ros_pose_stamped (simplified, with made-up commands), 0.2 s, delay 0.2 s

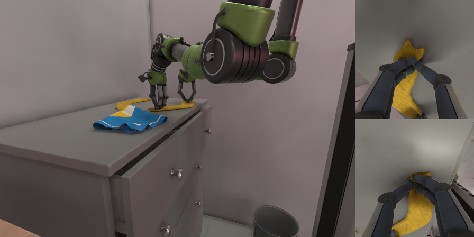R 489 -287 199, 1 0 -100, -93 -36 -1, 0, tips 0 -8 146, 12 6 147, -12 7 147. L 519 -71 199, 0 0 -100, 94 -34 0, 0, tips 0 6 146, 12 -5 147, -12 -6 146. Base. Camera 90 542 328, 47 -85 -24, -88 -48 -2
right_pose: {position: {x: 0.4895, y: -0.2867, z: 0.1988}, orientation: {x: -0.825, y: 0.564, z: -0.002, w: 0.003}}
right_gripper: {position: 0.0000}
right_thumb: {thumb_x: 0.0000, thumb_y: -0.0076, thumb_z: 0.1464}
right_index: {index_x: 0.0115, index_y: 0.0064, index_z: 0.1466}
right_middle: {middle_x: -0.0115, middle_y: 0.0066, middle_z: 0.1466}
left_pose: {position: {x: 0.5189, y: -0.0706, z: 0.1987}, orientation: {x: 0.818, y: 0.575, z: 0.002, w: 0.001}}
left_gripper: {position: 0.0000}
left_thumb: {thumb_x: 0.0000, thumb_y: 0.0065, thumb_z: 0.1461}
left_index: {index_x: 0.0115, index_y: -0.0052, index_z: 0.1466}
left_middle: {middle_x: -0.0115, middle_y: -0.0064, middle_z: 0.1464}
base: {forward: 0.0000, left: 0.0000, turn_left: 0.000}

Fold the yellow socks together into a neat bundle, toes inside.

right_pose: {position: {x: 0.4871, y: -0.2872, z: 0.1947}, orientation: {x: -0.825, y: 0.564, z: 0.000, w: 0.003}}
right_thumb: {thumb_x: 0.0000, thumb_y: 0.0003, thumb_z: 0.1443}
right_index: {index_x: 0.0115, index_y: 0.0017, index_z: 0.1455}
right_middle: {middle_x: -0.0115, middle_y: 0.0018, middle_z: 0.1455}
left_pose: {position: {x: 0.5169, y: -0.0696, z: 0.1949}, orientation: {x: 0.818, y: 0.575, z: 0.002, w: -0.001}}
left_thumb: {thumb_x: 0.0000, thumb_y: -0.0005, thumb_z: 0.1440}
left_index: {index_x: 0.0115, index_y: -0.0001, index_z: 0.1454}
left_middle: {middle_x: -0.0115, middle_y: -0.0011, middle_z: 0.1452}
base: {forward: 0.0000, left: -0.0001, turn_left: 0.000}
